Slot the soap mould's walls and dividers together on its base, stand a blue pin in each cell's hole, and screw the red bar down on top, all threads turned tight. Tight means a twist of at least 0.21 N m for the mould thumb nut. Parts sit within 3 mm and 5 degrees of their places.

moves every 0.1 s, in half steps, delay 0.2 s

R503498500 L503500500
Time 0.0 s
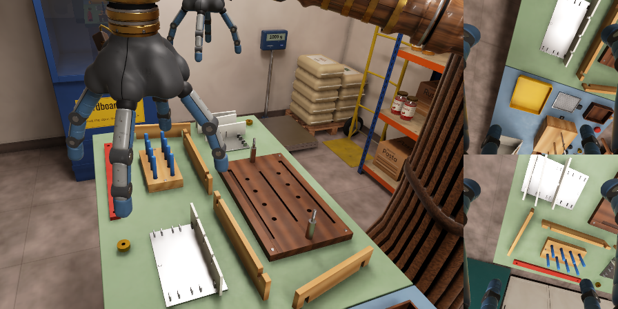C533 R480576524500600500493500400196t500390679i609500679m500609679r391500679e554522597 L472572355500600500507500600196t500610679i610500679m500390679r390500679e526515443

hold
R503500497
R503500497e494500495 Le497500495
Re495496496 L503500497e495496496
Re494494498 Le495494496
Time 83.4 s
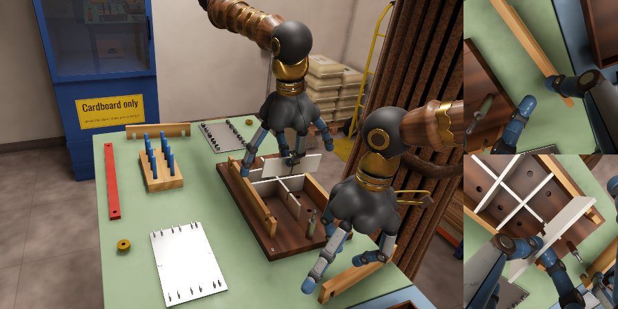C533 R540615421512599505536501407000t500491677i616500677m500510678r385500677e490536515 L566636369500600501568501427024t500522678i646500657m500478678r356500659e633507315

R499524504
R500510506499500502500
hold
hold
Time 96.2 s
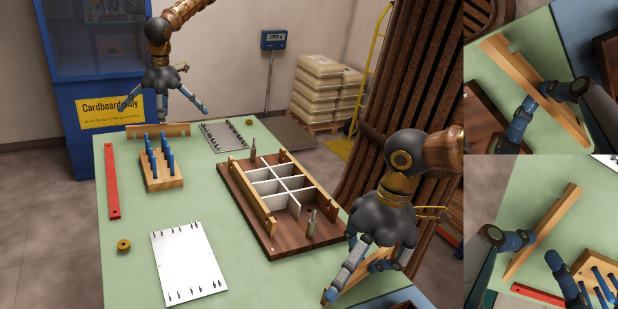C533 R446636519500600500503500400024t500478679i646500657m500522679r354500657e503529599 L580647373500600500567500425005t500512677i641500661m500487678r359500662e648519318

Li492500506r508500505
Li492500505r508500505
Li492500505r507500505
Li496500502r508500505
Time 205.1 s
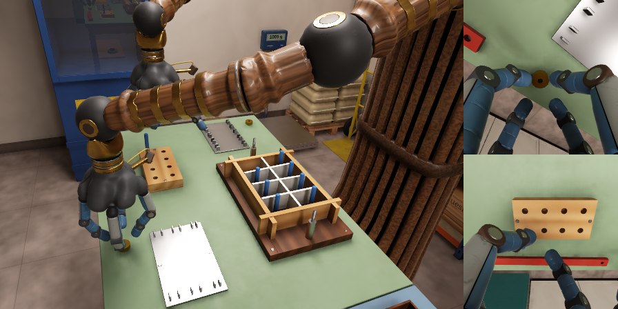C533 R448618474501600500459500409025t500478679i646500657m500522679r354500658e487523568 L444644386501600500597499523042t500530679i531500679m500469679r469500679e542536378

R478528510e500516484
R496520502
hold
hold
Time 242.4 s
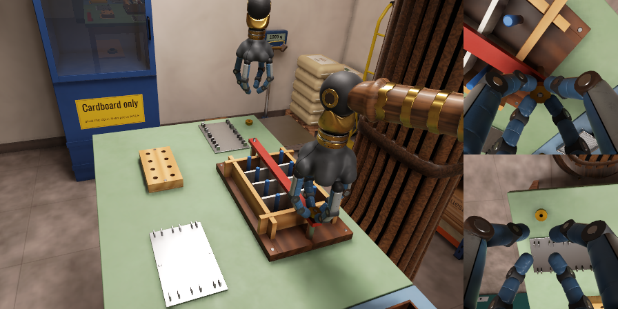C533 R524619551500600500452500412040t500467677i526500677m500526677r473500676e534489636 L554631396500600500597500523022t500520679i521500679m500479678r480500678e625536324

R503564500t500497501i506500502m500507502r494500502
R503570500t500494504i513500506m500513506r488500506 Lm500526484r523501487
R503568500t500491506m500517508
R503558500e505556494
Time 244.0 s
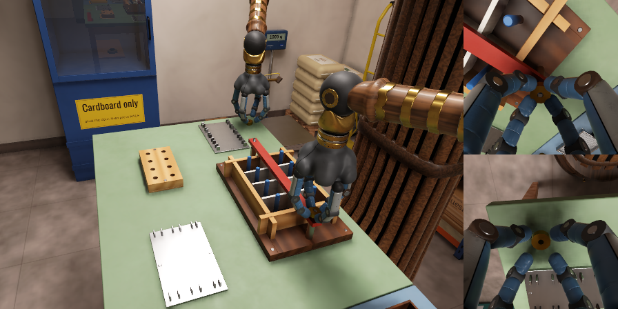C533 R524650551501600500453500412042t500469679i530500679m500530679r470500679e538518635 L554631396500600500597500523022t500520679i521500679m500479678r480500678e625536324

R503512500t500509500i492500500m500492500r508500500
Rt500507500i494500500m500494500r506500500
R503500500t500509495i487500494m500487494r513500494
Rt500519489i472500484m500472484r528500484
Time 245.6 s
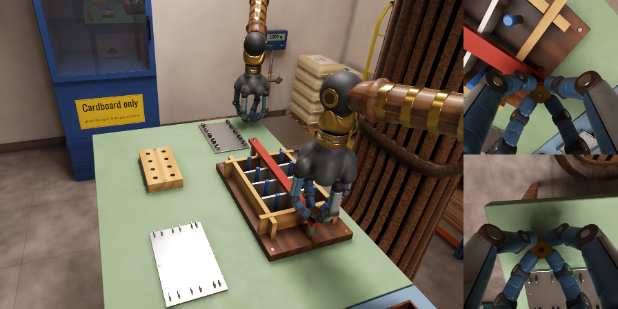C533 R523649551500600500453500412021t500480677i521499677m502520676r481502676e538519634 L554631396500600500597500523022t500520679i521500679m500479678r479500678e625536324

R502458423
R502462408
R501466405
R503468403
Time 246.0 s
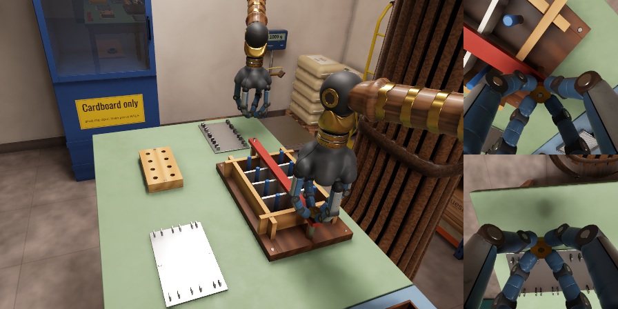C533 R523639538500600500453500412021t500480677i521500677m501520676r480501676e533518631 L554631396500600500597500523022t500520679i521500679m500479678r479500678e625536324

R503466403
R501466402
R501468402
R503468403
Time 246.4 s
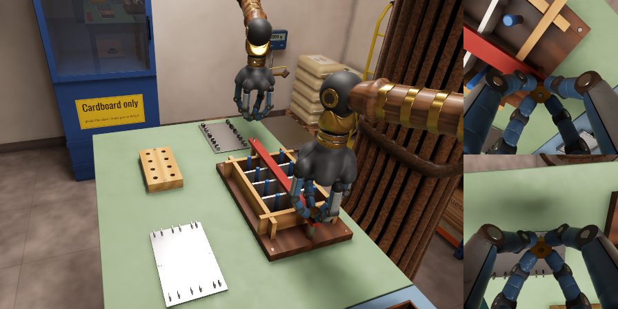C533 R523632517500600500453500412021t500480677i521500677m501520676r480501676e520528618 L554631396500600500597500523022t500520679i521500679m500479678r480500678e625536324

R503468403e444532408
R503468403e447528404
R501470405e455526405
R501480415e465526414
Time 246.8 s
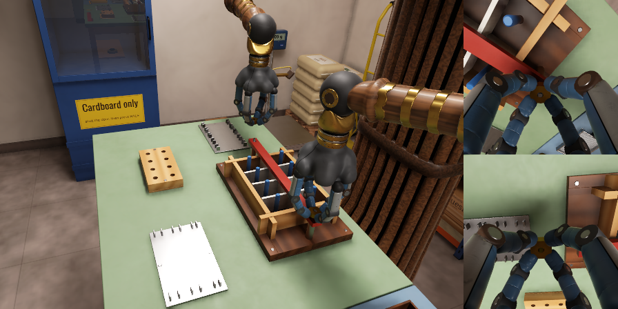C533 R523625495501600500453500412021t500480677i521500677m501520676r480501677e507537599 L554631396500600500597500523022t500520679i521500679m500479678r480500678e625536324

R502494429e475524424
R503510456t501528481i460503470m497461472e489518451
R501520480
R501516496 L504498501499500502500
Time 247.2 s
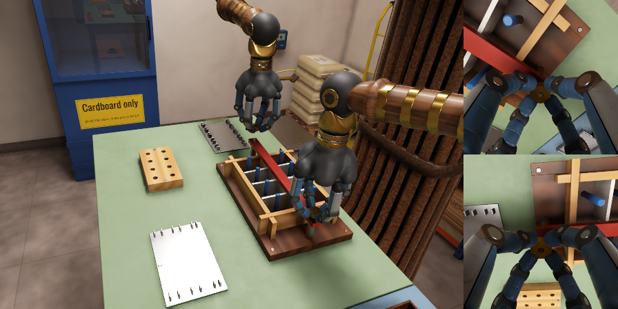C533 R523622477501600500453501412021t500480677i521500677m501520676r480501677e499542580 L554631396500600500597500523022t500520679i521500679m500479678r480500678e625537324

hold
hold
L503498500
Ri461501471m499461471r540497470
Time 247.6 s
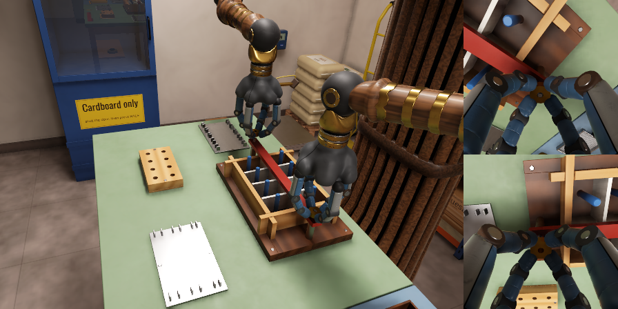C533 R523625476500600500453500412021t500480677i520501677m499521677r480500677e499544577 L554631396500600500597500523022t500520678i521500679m500479679r480500678e626536324

R500504503 Li475501485m501527483r523501486
R502508504
R503508503
R502508501
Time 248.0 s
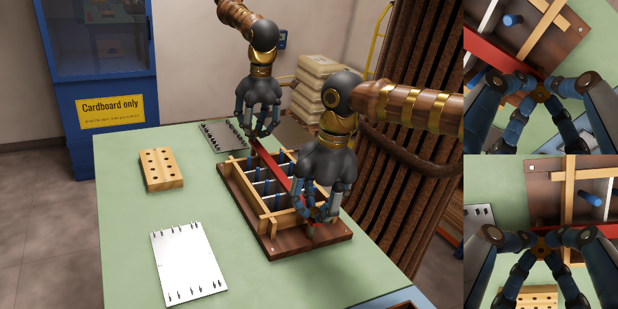C533 R523625476500600500453500412021t500480677i520501677m499521677r480500677e499544577 L554631396500600500597500523022t500520678i521500679m500479678r480500678e626536324

R502508501
R502506501
Rr540499470
hold
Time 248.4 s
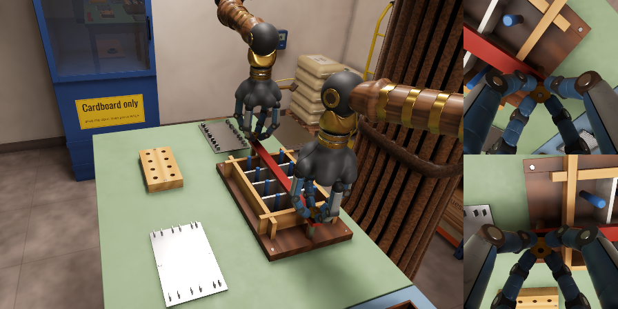C533 R523628476500600500453500412021t500480677i520501677m499521677r480500677e500545577 L554631396500600500597500523022t500520678i521500679m500479678r480500678e626536324

hold
R503506503
R503512503
R502514501
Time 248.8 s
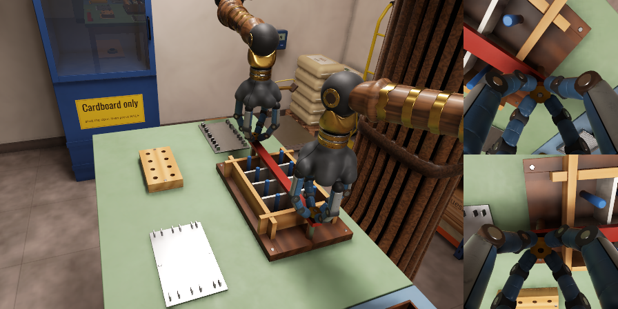C533 R523628476500600500453500412021t500480677i520501677m499521677r480500677e500545577 L554631396500600500597500523022t500520678i521500679m500479678r480500678e626536324

R502512501
R502508501
hold
hold
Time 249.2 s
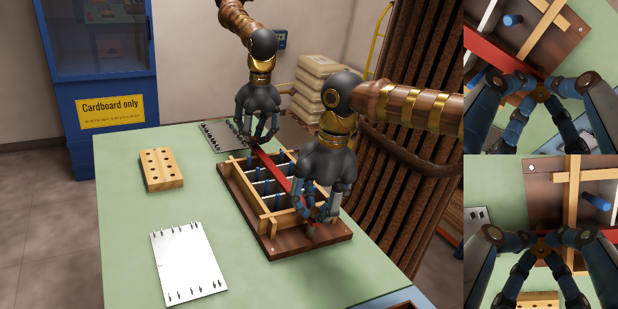C533 R523631476500600500453500412021t500480677i520501677m499521677r480500677e501547577 L554631396500600500597500523022t500520678i521500679m500479678r480500678e626536324

hold
R502498501500544500500t500523485i466500477m500466477r535499476 L503498500500546500500i476501486m501526484r522501488
R502498501500586500500t500520488i470500481m500470481r531499480 L503498500500592500500
R502498501500600500500t500518490i473501484m499474484r527498483e562574513 L503498500500606500500t500484491i477501487m501525485r520500488e426410477
R502498501500600500500t500516491i475501485m498476486r525498485 L503498500500608500500t500485491
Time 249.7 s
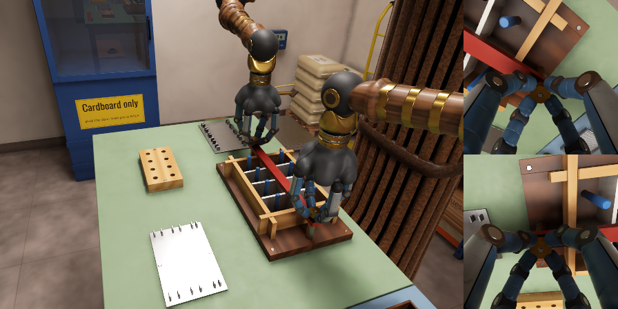C533 R523631476500600500442500419021t500480677i520500677m500521677r480500677e503550578 L554631396500600500600500509022t500520678i521500679m500479679r480500678e623534323

R503498500499600502500t500515491i477502486m498478487r523498486 L503498500498610499500i478502487m501524485r520500488
R503498500500602503500t500515492i478502487m498479488r522498487 L504498501500610500500i478502488r520500489
R503498500502600501500t500514492i479502488m498480489r521498487e577570489 L504498501500608500500e421416507
R503498500500600500500r521498488 L504498501500608500500
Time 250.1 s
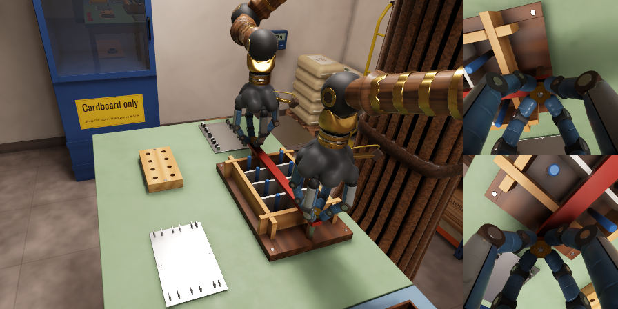C533 R523631476501600499402500482022t500479677i521500677m500521677r480500677e519567580 L554631396500600500575500434022t500520678i521500679m500479679r479500678e608515319

R502498501500600503500i480501488m498481489 L504498501500610497500
R503498503502594501500t500513493i481501489r520498488 L504496501500610497500
R502498501502558501500e545532480 L504498501500608500500t500485492i480502489m503523486
Rm499482490 L504498501500608500500
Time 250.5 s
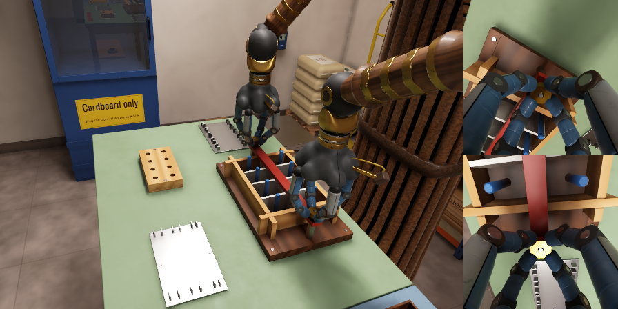C533 R523631476500600500417501555022t500479678i521500677m500521677r479500677e537582578 L554631396500600500502500400022t500520678i520500679m499479678r479501679e592498322

L504496501498604499500
Rr520499489 L504498501500598497500e437448541
Ri481501490 L504498501501594498500e467472524
L504496501500594500500e487488510
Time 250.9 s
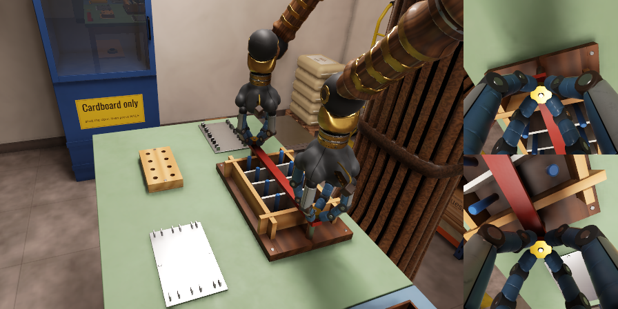C533 R523631476500600500434500575022t500479678i521500677m500521677r479500677e543586575 L553631396499600500429499429022t500521679i520500679m499479678r479501679e576483330

L504496501500594500500e493494505
L504498501498594499500e496498502
L504496501498594499500i480502488m503522487r520498488e500500500
L504496501500596500500e500496500
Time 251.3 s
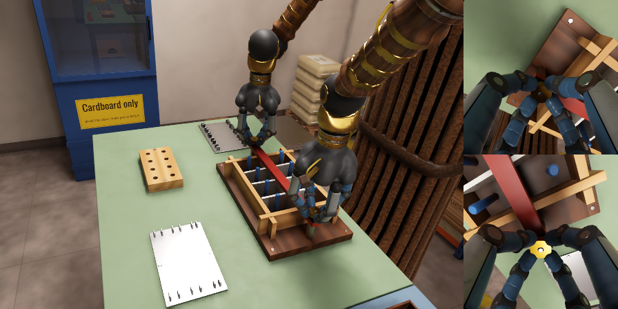C533 R523631476500600500433500575022t500479678i521500678m500521677r479500678e543586575 L553631396500600500400500493022t500521679i520500679m499479678r479501679e572480333

L504498501500596500500e496494502
L504496501500594500500e496498505
L504496501498594499500e496494502
L503496500498572499500e496494502
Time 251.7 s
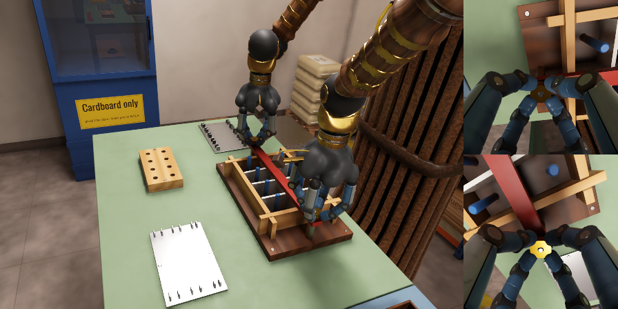C533 R523631476500600500433500574022t500479678i521500678m500521677r479500678e543586575 L553631396499600500421500561022t500521679i521501679m500479678r479501678e572480332

L503496500500534500500
L503496500500510500500
hold
hold
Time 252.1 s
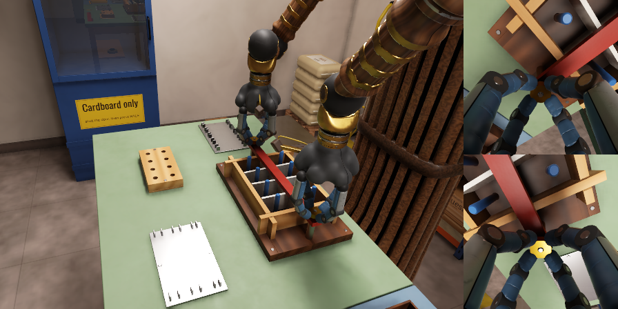C533 R523631476500600500433500574022t500479678i521500678m500521677r479500678e543586575 L554631396499600500460500592022t500521679i521501679m501479678r480500678e572480332

Rt500507497i490500495m500491496r510499495e492494501 Lt500492496i489500494m500511494r510500495
R503496503t500501500i499500500m500499500r501500500e481488505 L503494500t500501500i499500500m500501500r501500500
R502494501t500499500i501500500m500501500r499500500e475486505 Li501500500m500499500r499500500
R503494500500494500500t500499499i501500499m500501499r498500499e471482504 L500494500498492499500t500501500i501500500m500498500r498500500
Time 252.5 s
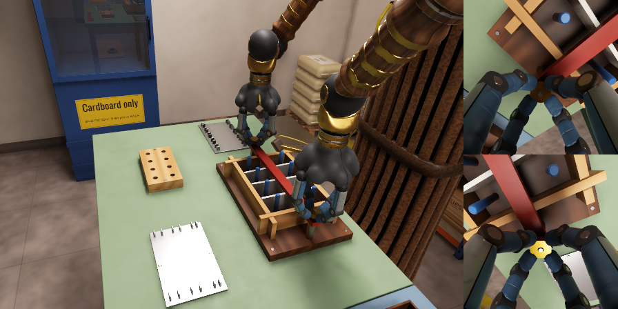C533 R523631476500600500433500574023t500479678i521500678m500521677r479500678e543585575 L554631396500600500461500592022t500521679i521501679m501479678r480500678e572480333

R502496501500456500500t500498499i502500499m500502499r498500499e446462512 L500494500500456500500t500501499i501500499m500498499r498500499
R502498501498414499500t500497499i502500499m500502499r498500499 L500496500500418500500t500502499i502500499m500497499r498500499
R503498500498394499500t500496500i504500500m500503500r497500500 L503500500500402500500t500506499i506499499m500493500r494500499e569564458
R502498501498390499500i503500500 L503500500500400500500t500506499i506499500r493500500
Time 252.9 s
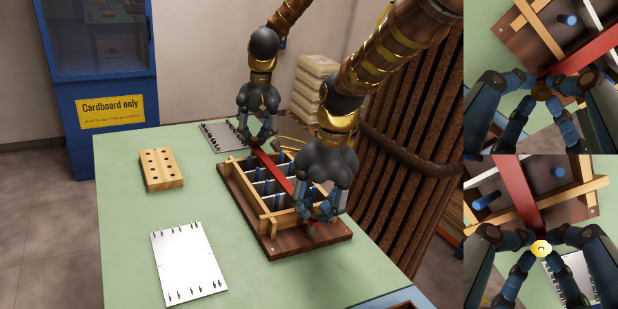C533 R523630476499600500423499564028t500477678i524500678m500524678r476500678e535580577 L553630396500600500448500585027t500524680i523501679m501477678r476500679e574481331

R502498501498392499500i503500501r497500501e411418504 L502500501499398502500t500504500m499496501
R502498501498394499500t500498501i502500501m500502501 L500500503499400502500t500501500i502499500r498500501
R500500503500402500500i502500501m500502501r498500501 L500500503500410500500
R500498503498412499500m500502501r498500501e455448491 L500498503500418500500
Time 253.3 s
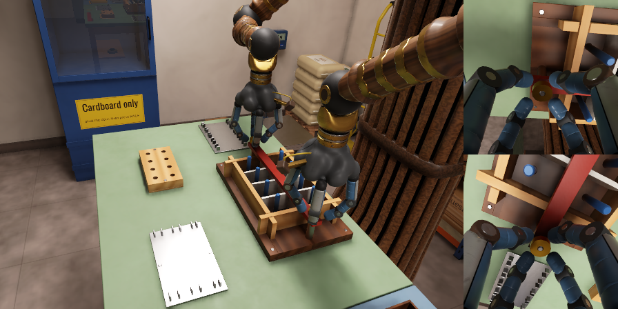C533 R523630476499600500401499489034t500473678i527500678m500526678r474500678e515563580 L554630395500600500403500525040t500530678i529501679m501471678r470500678e590495322

R503498503500412497500 L502498504499418502500
R503498503500402497500 L503500503499410502500
R502498501500396500500m500501500 L502500501500402500500
R500500503500394500500 L502500501500400500500e563582509
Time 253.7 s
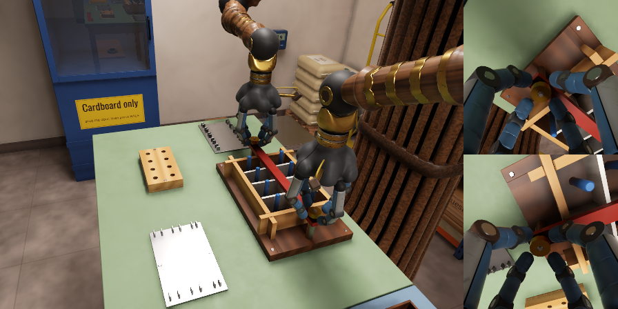C533 R523630476500600500433500426037t500471679i529500679m500528678r472500679e503550578 L553630395500600500409501459040t500530679i529500678m500471679r470500679e603509319

R500498503500392497500t500499500 L503500503497400500500
R502498501500392497500e452414460 L503500503497398500500
R502498501500394500500 L500498503500398500500
R500498503500394500500 L500498503500400500500
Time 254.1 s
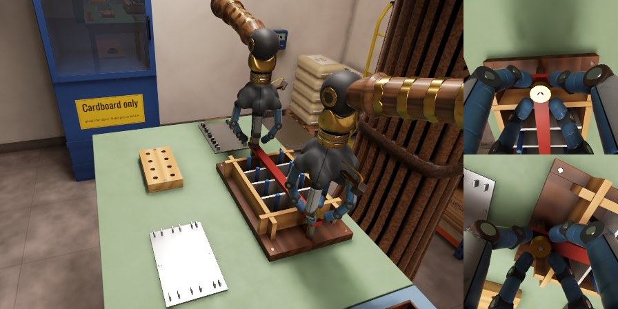C533 R523630476500600500508500400038t500471679i529500679m500529679r471500679e491532571 L554630395500600500462501407040t500530679i529500678m500471679r470500679e618526321

R500498503498392499500 L502500504497400500500
R500498503498392499500e472420446 L502500501497400500500
R500498503500394500500 L502500501500400500500
R502498501500394500500 L500498503500400500500e546586560
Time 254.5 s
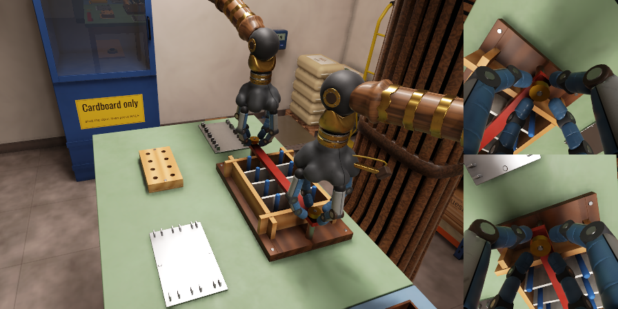C533 R523630476500600500579500438039t500470679i529500679m500529679r471500679e483515561 L553630395500600501539500408040t500530679i529500678m500471679r470500679e631544327

R502498501501392498500 L502500504497398500500
R500498503501392498500 L502500504497398500500
R500498503500394500500 L503498503498400499500
R500498503500394500500e500432425 L500498503498400499500
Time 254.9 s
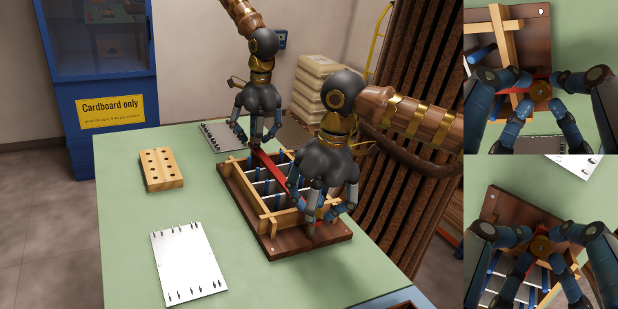C533 R523630476500600500599500516039t500470679i529500679m500529679r471500679e479499547 L553630395500600501592500461040t500530679i529500678m500471679r470500679e642562340

R502498501500394500500 L500500503497400500500
R502498501500392500500 L503500503497400500500
R502500504501396498500 L503500503500418500500t500496500i496500500m500505500r505500500
R500498503501402498500e511462449 L500502503500460500500t500490500i490500500m500510500r510500500
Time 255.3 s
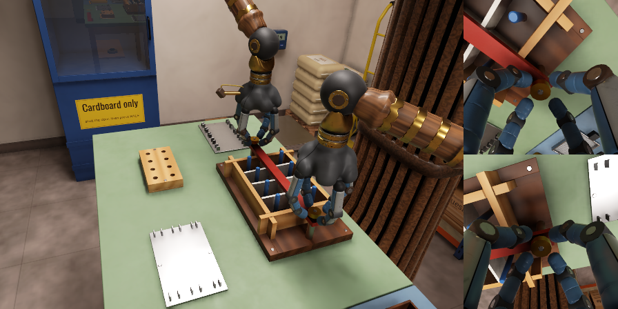C533 R523630476499600500555500583039t500470679i529500679m500529679r471500679e478484531 L553630395500600501593500537040t500530679i529500678m500471679r470500679e649578357

R502498501500406500500e504486483 L500504503497490500500t500498499i497500499m500503499r503500499e492500494
R500500503500406500500e500500500 L500502503497500500500t500493497i489500495m500511495r511500495
R500500503500410500500t500501500i499500500m500499500r502500500e499498502 Lt500490494i484500491m500515491r515500491
R500502503500440500500t500507500i493500500m500493500r507500500e499502502 Lm500515492
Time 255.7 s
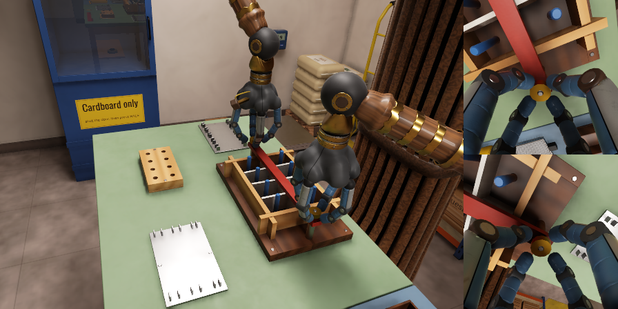C533 R523630476499600500481500598039t500470679i529500679m500529679r471500679e481476520 L553631395500600500572500569028t500524679i525500679m500477679r477500679e651584366

R503504503500476500500t500511500i490500500m500490500r505500500 L502498501500504500500t500492496i487500494m501511494r511500494
Rt500505500i495500500m500495500r505500500 L502498501500536500500t500492496
Rt500505500i495500500m500495500r506500500 L502498501500576500500i488501494
Rt500504498i494500497m500494497r507500497 L502498501500596500500t500491496i486501493m501512494r511500494
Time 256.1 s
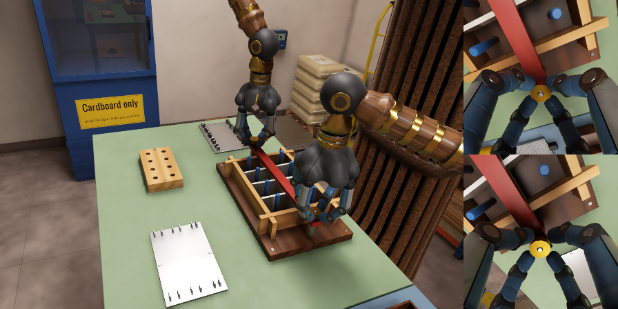C533 R523631476499600500440500580028t500476679i524500679m500524679r476500679e480477520 L553631395500600500573500568025t500523677i523499677m499479677r479501677e651583365

R502500501500504500500t500510494i486500492m500486492r514500492 L503498503500602500500t500490495i484502492m501514493r513500493
R500500503500538500500t500512493i482500490m500482490r517500490 L503498503500604500500t500488494i482502490m501516491r515500492
R500500503500582500500t500510495i486500492m500485492r514500492 L503498503500604500500i481502490m501518490r516500491
R502498504500602500500t500510495i485500492m500485492r515500492 L503498503500602500500e459424434
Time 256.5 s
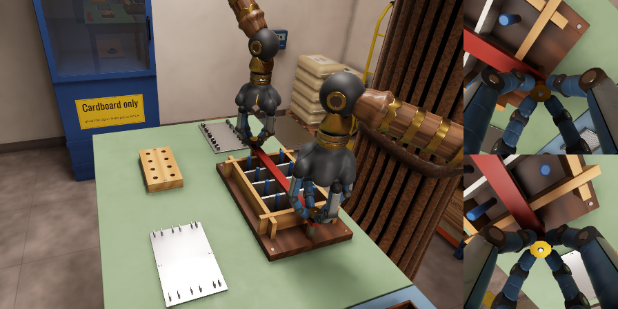C533 R523631476500600500441500581023t500479679i521500679m500522679r478500679e480477520 L553631395500600500600500509025t500523677i523499678m500479677r479500676e645570348

R503498503499606502500t500511493i483500490m500482490r517500490 L503498503501602498500r516501491
R503500503499608502500t500513493i481500489m500480489r519500489 L504498501501602498500
R503498503499608502500t500514492i480500488m500479488r520499488 L504498501503602500500
R503498503499608502500 L504498501500604500500
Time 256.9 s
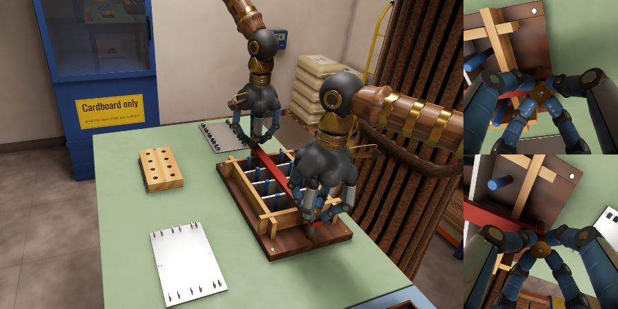C533 R523631476500600501507499600022t500479678i520500678m500521678r478500678e478489536 L553631396500600500577500436024t500522677i523499677m500479677r479500676e636553333

R502498501500608500500i480501488 L504498498500604500500
R502498501500606500500 L504498498500602500500
R502498501499606502500 L504498498500602500500e440422478
R503498500499608502500 L504498498500602500500
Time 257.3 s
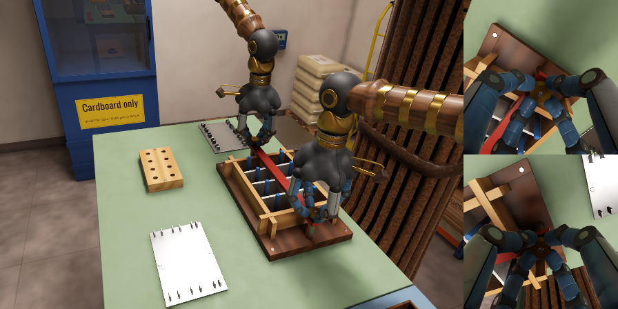C533 R523631476500600501579499562022t500480678i520500678m500521678r479500678e480505552 L553631396500600500510500400024t500522677i523499677m499479677r479500676e623535323

R503498500500608500500 L504498498501602498500
R503498500500606500500 L503498497500602500500
R503498500502606501500 L503496497500602500500
R503498500502608501500 L503496497500602500500
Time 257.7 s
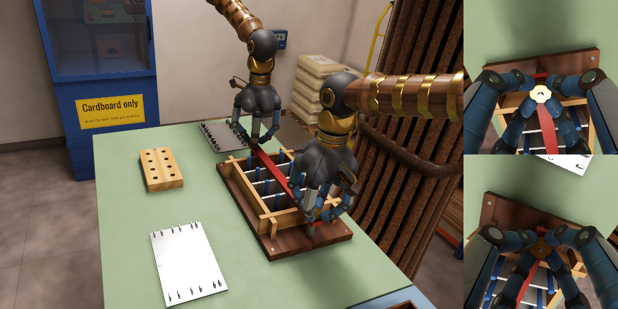C533 R523631476501600500599499484022t500480678i520500678m500521678r479500678e486522565 L553631396500600500437500422024t500522677i523499677m499479677r479500677e609518320

R503498500499608502500 L503498497500602500500
R503498500499606502500 L503496497500602500500
R503498500502606501500 L500496497500602500500e427430528
R502498501502608501500 L500498497500604500500
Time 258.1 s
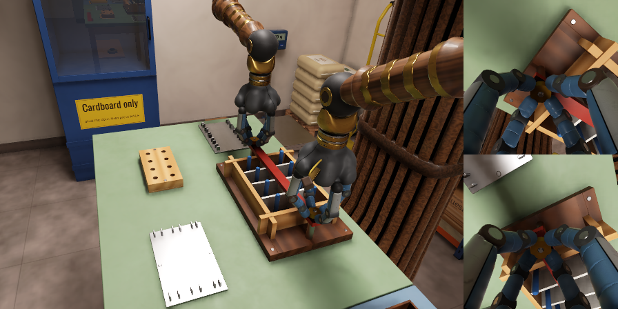C533 R523631476501600500555500417022t500479678i520500678m500521678r479500678e496540574 L553631396500600500401500489024t500523677i523499677m499479677r479500677e594501321

R503498500500608503500 L500498497500604500500m503518490r517502491
R503496500499604502500e565576510 L501496498500598500500
R502498501500600500500 L500496497500594500500e445450538
R502498501500600500500 L498496499500570500500e473476519
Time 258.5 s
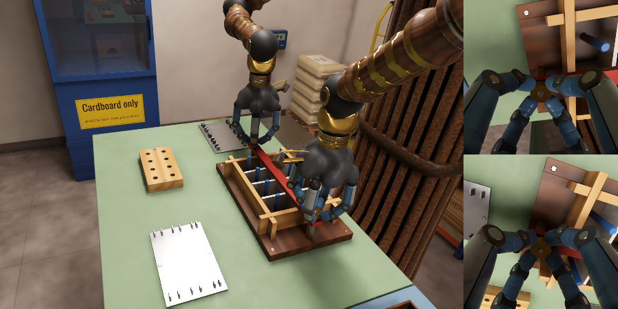C533 R523631476500600500476500403022t500479678i520500678m500521678r479500678e510558579 L554631396500600500422500562024t500523678i522499677m499479677r479500677e579486328

R503496500502604501500 L500498500500532500500
R503496500502606501500
R503498500502606501500
R502496501502608501500
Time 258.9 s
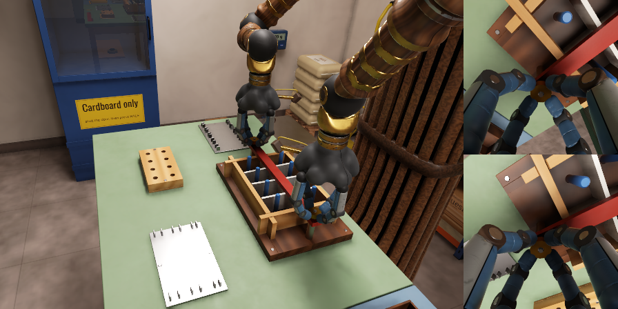C533 R523631476501600500415500448022t500479678i520500678m500521678r479500678e527574580 L554631396500600500461500592024t500523678i523500677m499480677r479501677e572480332

R502496501502608501500m499480488r519498489
R503496500502606501500 Li483503490r517501490
R503496500502606501500
R503496500500578503500
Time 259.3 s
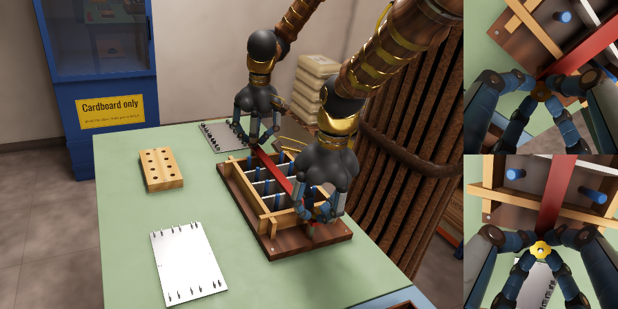C533 R523632476501600500404501528022t500479678i520500678m500521678r479500678e548589574 L554631396500600501461500592024t500523678i523500677m499480677r479501677e572480332

R504496501500534503500
hold
hold
R502496501500538500500e506504490 L499496502t500491496i488501494m502512494r512501494
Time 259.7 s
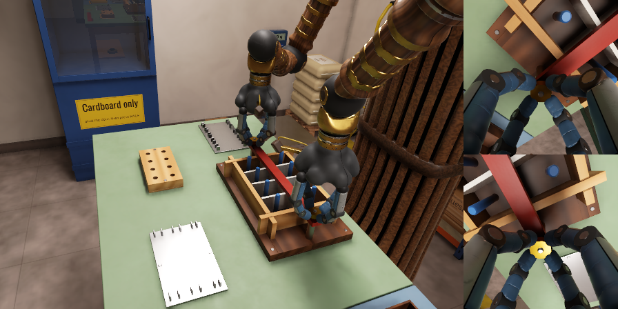C533 R523632476500600500434500575022t500480678i520500678m500521678r479499678e561595567 L554631395500600501461500592024t500523678i523500677m500480677r479501677e572480332

R502496501500578500500t500511494i484501491m499483490r516499491e507506488 L500494500t500497498i496500498m500504498r504500498
R504496501500592500500i485501492m500484491r515499492e501502493 Lt500501500i501500500m500499500r499500500
R504496501500592500500t500512493i483501490m500482489r517499490e497500495 L499494502t500501500i501500500m500499500r499500500
R502496501500568500500t500514493i480500489m499479488r519499490e497500495 L499494502499472502500t500502500i502500500m500498500r498500500
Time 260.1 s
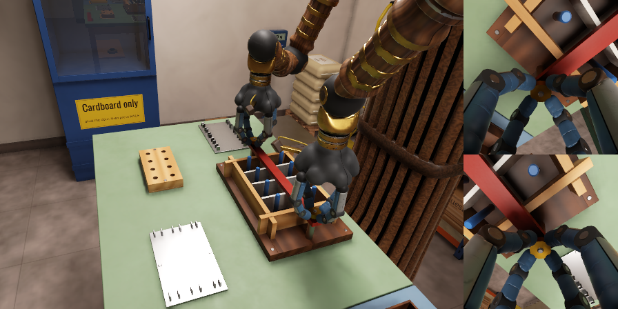C533 R523632476500600500458500591022t500479678i520500678m499521678r479499678e562596566 L554631395500600501461500592025t500524678i523500678m500479677r479500677e572480332

R502496501500530500500m499479488 L502496501499430502500m500498499r499500499
R504496501r519499489 L504498501500406500500i502500500
Rt500511494i484500491m500482490r517499491 L504500501500400500500
Rt500510494i486500492m500484491r514499492 L502500501500398500500m500499500r499500500
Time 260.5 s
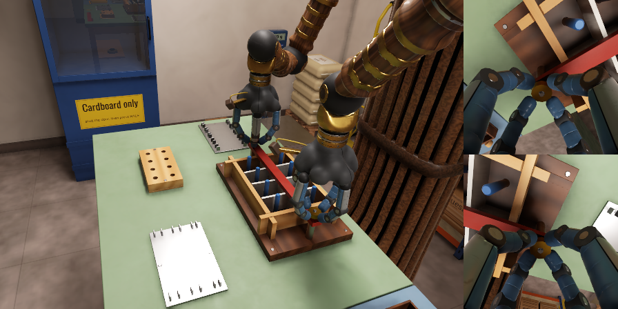C533 R523632476500600500506500600022t500480678i520500678m499521678r478500678e562596566 L553630395500600500439500579030t500526678i525500678m499477677r475500678e577484329

Rt500511493i483500490m500482490r516499491 L502500501500398500500
Rt500513493i481500489m500480489r518499490 L502500501500400500500r500501500
Rt500514492i480500488m500479488r519499489 L503500503499400502500e570578485
L503498503497398500500
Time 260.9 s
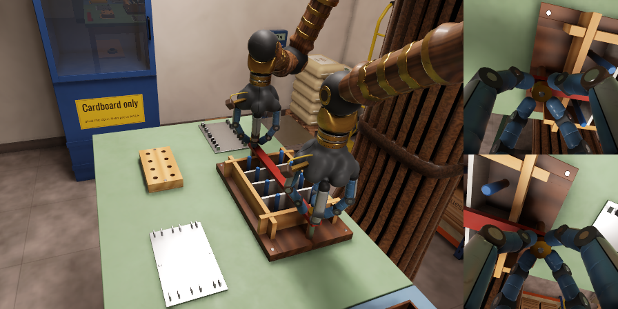C533 R523632476500600500506500600022t500479678i520500678m500521678r479500678e562596566 L553630395500600501401500514031t500526678i526500678m499476677r475500677e593498322

L502498504498398499500
L500500503500400500500
L500500503499400502500t500501500i501500500m500498501r499500500
L502500501497400500500t500502501i502500501m501497502r498499501
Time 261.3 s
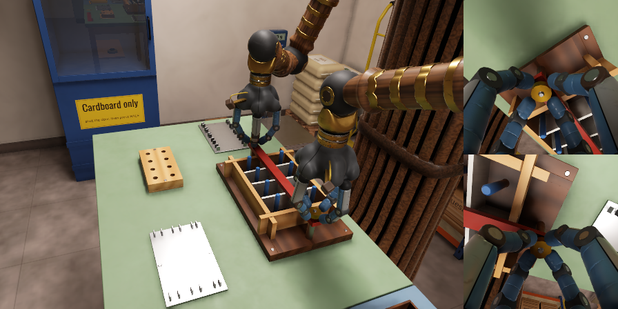C533 R523632476500600500506500600022t500480678i520500678m500521678r479500678e562596566 L553630395501600500420501440032t500526678i526500678m499476677r474501677e608515319

L503500503498400499500t500502500m500497501e560584522
L502498504499400502500t500501500
L502498504499400502500t500501500i501500500r498500501
L502500501498400499500i501500500
